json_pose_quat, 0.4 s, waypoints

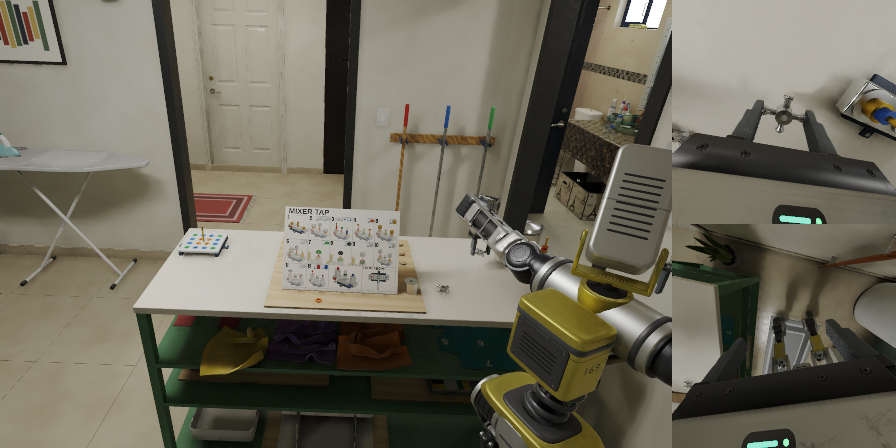R 404 8 263, 0 0 -100, 0 -100 0, 110. L 333 670 73, 0 0 -100, 97 -23 0, 55. Base. Camera -832 -479 927, 37 82 -44, 92 -40 3
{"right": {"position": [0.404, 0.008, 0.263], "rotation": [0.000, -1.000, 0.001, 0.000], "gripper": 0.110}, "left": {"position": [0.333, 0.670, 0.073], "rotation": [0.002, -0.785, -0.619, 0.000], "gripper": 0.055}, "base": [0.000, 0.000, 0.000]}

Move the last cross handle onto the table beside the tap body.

{"left": {"position": [0.334, 0.670, 0.064], "gripper": 0.047}}
